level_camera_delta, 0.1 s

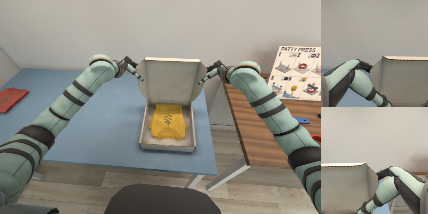R 192 400 503, -63 71 32, 45 0 89, 81, tips 13 -11 103, 18 88 105, 3 89 105. L -98 399 527, 67 71 21, 29 0 -96, 81, tips 12 10 103, 18 -89 104, 3 -89 105. Base. Head 5 50. Camera 715, 0 78 63, 100 0 0

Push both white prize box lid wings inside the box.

R497501484500500500499t500501500i500500500m500499500 L499502484t500499500i500500500m500500500 E501500
